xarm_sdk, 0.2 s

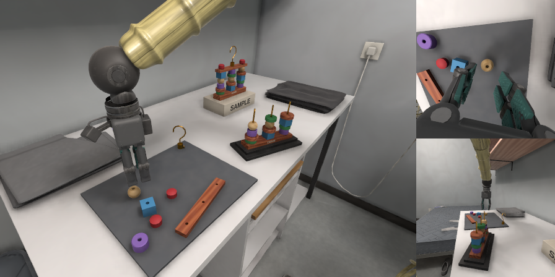R 805 133 865, -2 0 -100, 82 -57 -2, 45. Camera 457 412 1204, 41 -75 -52, -87 -49 1
arm.set_servo_cartesian([805.5, 133.5, 864.8, -179.1, 0.7, 55.0])
arm.set_gripper_position(345)

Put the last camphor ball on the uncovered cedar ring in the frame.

arm.set_servo_cartesian([812.0, 144.3, 846.5, -179.5, 0.1, 55.0])
